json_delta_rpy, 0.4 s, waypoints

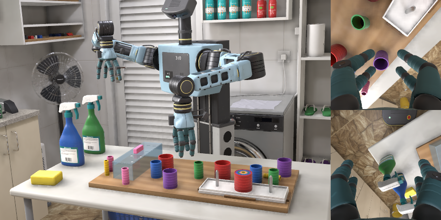R 373 -170 1168, 0 0 -100, 0 100 0, 112, tips 19 -66 131, 19 66 131, -19 66 131, -19 -66 131. L 464 461 980, 0 1 -100, 44 90 1, 39, tips 19 28 132, 19 -27 131, -19 -28 131, -19 28 132. Base. Camera 1339 1514 1414, -59 -78 -21, -79 61 -4

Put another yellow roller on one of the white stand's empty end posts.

{"right": {"position": {"x": 0.2, "y": -0.3, "z": 0.2}, "rotation": {"roll": 0.1, "pitch": 0.0, "yaw": 0.0}}, "left": {"position": {"x": 83.6, "y": -147.6, "z": 0.8}, "rotation": {"roll": -0.5, "pitch": -0.1, "yaw": 4.7}, "thumb": {"thumb_x": 0.0, "thumb_y": 0.8, "thumb_z": -0.1}, "index": {"index_x": 0.0, "index_y": 0.6, "index_z": 0.0}, "middle": {"middle_x": 0.0, "middle_y": 0.5, "middle_z": 0.0}, "ring": {"ring_x": 0.0, "ring_y": 0.0, "ring_z": -0.1}}}
